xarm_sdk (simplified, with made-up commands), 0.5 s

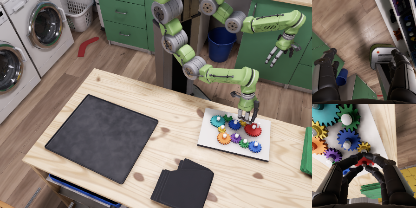R 605 -73 74, 25 6 -97, -24 97 0, 4, tips 18 -10 147, 18 10 147, -18 10 147, -18 -10 147. L 397 350 97, 0 0 -100, 0 -100 0, 126, tips 18 74 147, 18 -74 147, -18 -74 147, -18 74 147. Base. Camera 1037 -808 1148, -55 30 -78, 52 85 -4
right.set_servo_cartesian([604.9, -72.6, 73.5, -180.0, 14.9, -166.4])
right.set_gripper_position(28)
right.move_thumb(18.3, -9.9, 147.1)
right.move_index(18.4, 10.3, 146.8)
right.move_middle(-18.4, 10.3, 146.9)
right.move_ring(-18.4, -9.6, 146.9)
left.set_servo_cartesian([397.4, 350.4, 96.9, -180.0, 0.1, 0.0])
left.set_gripper_position(850)
left.move_thumb(18.4, 74.0, 146.6)
left.move_index(18.4, -74.1, 146.5)
left.move_middle(-18.4, -74.1, 146.5)
left.move_ring(-18.4, 74.1, 146.5)
base.move(0.0, 0.0, 0.0)

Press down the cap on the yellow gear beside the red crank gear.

right.set_servo_cartesian([604.0, -73.1, 61.5, -180.0, 14.8, -166.4])
right.set_gripper_position(0)
right.move_thumb(18.1, -2.8, 144.0)
right.move_index(18.4, 0.1, 142.6)
right.move_middle(-18.4, -0.2, 142.8)
right.move_ring(-18.4, 0.8, 142.8)
left.set_servo_cartesian([397.3, 350.5, 96.9, -180.0, 0.1, 0.0])
base.move(0.0, 0.1, 0.0)
